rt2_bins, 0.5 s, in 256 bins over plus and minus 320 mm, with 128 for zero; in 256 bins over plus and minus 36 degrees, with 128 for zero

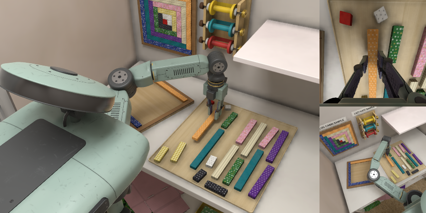R 757 -87 52, 1 0 -100, -1 -100 0, 24. Base. Camera -198 -526 939, 62 47 -63, 56 -82 -6

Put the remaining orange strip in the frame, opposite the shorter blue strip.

0 123 164 134 128 125 101 226 128 128 128
